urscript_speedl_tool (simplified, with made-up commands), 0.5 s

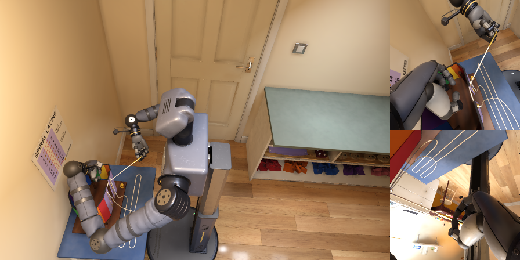R -199 1306 799, 23 -12 -96, 26 96 -6, 0, tips 18 37 106, 19 52 108, 7 44 66, -10 42 59, -22 41 53. L -367 1255 666, 27 95 -14, 10 -17 -98, 6, tips 17 -32 107, 18 -62 108, 6 -43 74, -10 -40 66, -21 -39 59. Base. Camera 1600, 6 79 61, 100 -7 0

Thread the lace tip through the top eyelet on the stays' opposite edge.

right: speedl(in_tool([-0.002, 0.000, -0.001, 0.00, -0.01, 0.00]), a=5)
right: rq_move(255)
right: set_thumb([0.000, -0.002, 0.002])
right: set_index([0.001, 0.002, 0.000])
right: set_middle([-0.001, 0.000, 0.002])
right: set_ring([0.000, 0.000, 0.000])
right: set_little([0.001, -0.001, 0.002])
left: speedl(in_tool([0.000, 0.000, 0.000, 0.00, 0.00, 0.00]), a=5)
left: rq_move(238)
left: set_thumb([0.000, 0.000, 0.000])
left: set_index([0.000, 0.000, 0.000])
left: set_middle([0.000, 0.000, 0.000])
left: set_ring([0.000, 0.000, 0.000])
left: set_little([0.000, 0.000, 0.000])
set_base([0.000, 0.000, 0.000])
